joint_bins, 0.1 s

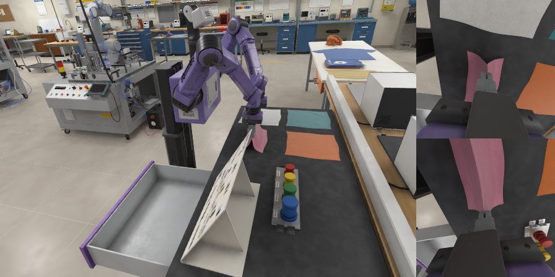R joints 150 20 31 131 -38 -49 -15, 365 -133 894, 0 0 -100, 100 0 0, 2. L joints 153 1 34 124 -16 -41 153, 368 69 894, 0 0 -100, 100 -1 0, 2. Torso joints 697. Base. Camera 511 -1213 1502, -29 82 -50, 95 29 -7

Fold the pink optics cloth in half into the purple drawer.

132 131 130 127 134 121 127 0 132 131 129 128 132 121 128 12 128 128 128 128
